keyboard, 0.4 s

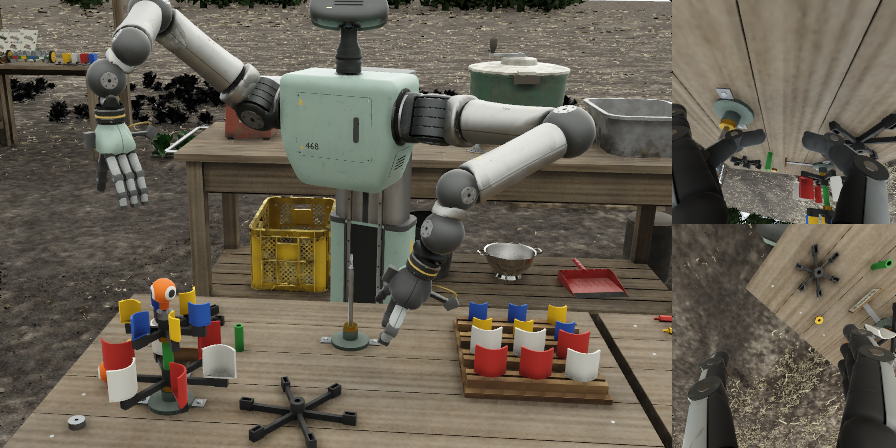R -451 418 1468, 0 100 1, 67 1 -75, 126, tips 0 -75 145, 23 74 147, 0 74 147, -23 74 147. L 93 630 1255, -42 90 12, -14 6 -99, 37, tips 0 28 129, 23 -102 129, 0 -27 130, -23 -102 129. Base. Camera 1550, 0 31 95, 100 -1 0

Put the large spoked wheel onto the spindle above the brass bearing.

L> a44 f3 s93 q11 l13
